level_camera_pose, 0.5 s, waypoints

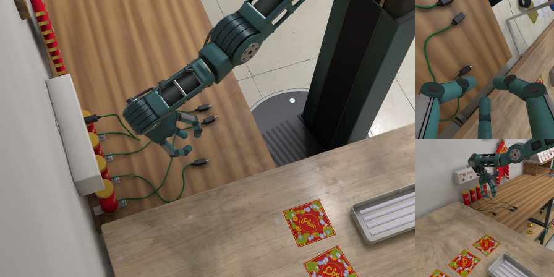R -42 1338 717, 59 81 6, 61 -40 -69, 29, tips 0 -23 153, 19 11 152, -20 11 153. Base. Camera 1479, 0 88 47, 100 0 0
R489834429559581506561460431029t500500500i500500500m500500500 B500500500

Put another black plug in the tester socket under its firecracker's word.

R491860429559581507561461431029t500500499
